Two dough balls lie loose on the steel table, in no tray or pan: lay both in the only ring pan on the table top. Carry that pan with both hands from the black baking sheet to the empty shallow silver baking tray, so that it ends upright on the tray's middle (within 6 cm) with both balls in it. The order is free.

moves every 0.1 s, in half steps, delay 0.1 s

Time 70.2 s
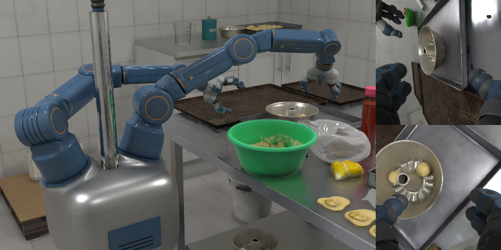C519 R618617691504589546593514466080t500448616i515550618m485550617e541571651 L539623691587548513456586476079t500552616i515450617m485450618e418596660

done
